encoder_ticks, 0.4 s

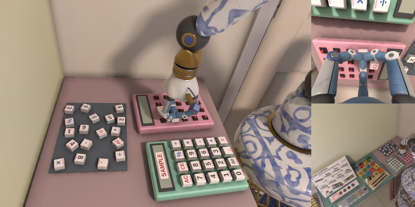R joints -21 19 -37 127 19 39 -7, 403 -67 42, 0 0 -100, 93 -37 0, 0, tips 0 -8 133, 7 4 133, -7 4 133. Torso joints 517. Base. Camera 561 385 505, -16 -73 -67, -99 11 11
1804,2267,1629,3493,2259,2493,1972,0,0,-8,133,7,4,133,-7,4,133,517,0,0,2048

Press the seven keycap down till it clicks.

1797,2265,1627,3487,2253,2502,1982,1,0,0,128,-4,-2,125,3,-2,125,516,0,0,2048
